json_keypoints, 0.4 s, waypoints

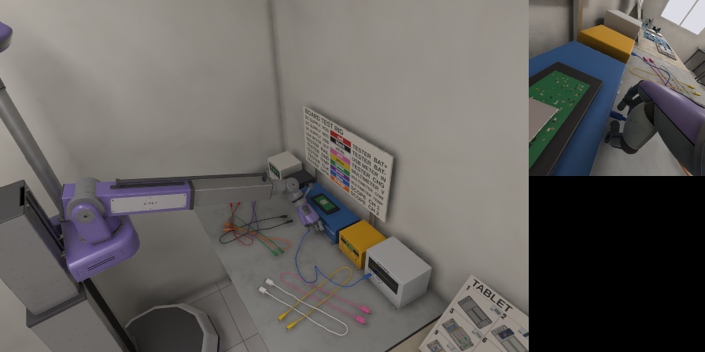R 845 -256 29, 29 -6 -96, -17 -98 1, 6, tips 17 29 105, 18 67 105, 6 34 80, -8 30 72, -18 31 66. Base. Camera 171 -1118 1098, 37 73 -57, 84 -52 -12
{"arm": {"points": [810.1, -248.7, 143.8, 846.8, -242.6, 28.9, 842.2, -268.4, 29.1], "thumb": [16.6, 29.5, 104.6], "index": [17.5, 67.1, 105.5], "middle": [6.5, 34.2, 79.9], "ring": [-8.3, 30.1, 72.3], "little": [-18.1, 31.0, 65.5]}, "base": [0.0, 0.0, 0.000]}

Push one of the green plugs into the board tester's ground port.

{"arm": {"points": [771.6, -240.0, 183.7, 809.9, -236.8, 69.3, 801.0, -261.3, 68.6], "thumb": [16.7, 29.8, 104.4], "index": [17.6, 66.0, 105.0], "middle": [6.3, 36.4, 85.2], "ring": [-8.7, 31.5, 76.7], "little": [-17.4, 32.6, 70.2]}, "base": [-0.1, 0.2, 0.000]}
